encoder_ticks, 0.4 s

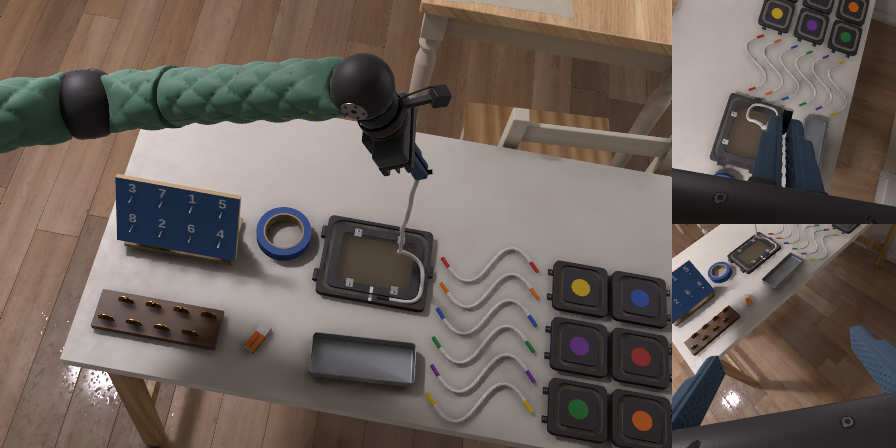R joints 38 9 -15 127 52 -107 173, 692 -31 1341, 39 64 -66, 87 -50 2, 110. L joints 58 43 -23 75 -137 91 13, 991 601 1306, 49 8 -87, 16 -99 0, 5. Torso joints 892. Camera 968 -120 2358, -6 49 -87, 97 24 7
2475,2154,1877,3491,2641,828,4019,110,2714,2538,1781,2896,491,3087,2201,5,892

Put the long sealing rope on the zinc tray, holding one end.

2475,2154,1876,3492,2641,828,4019,110,2814,2517,1764,2862,485,3153,2191,7,892
